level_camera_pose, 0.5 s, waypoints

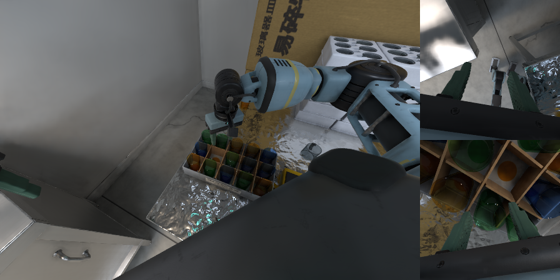R 44 405 324, -1 100 1, -92 -1 -39, 57. L -355 257 69, -1 100 -1, 89 1 46, 57. Base. Head -26 52. Camera 478, 0 79 62, 100 0 0
R511601331499600501408499461057 L411564267499600499589501546057 B500500500 E500500

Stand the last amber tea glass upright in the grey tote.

R514592337498600502408499462057 L411564267499600499589501545057 B499500500
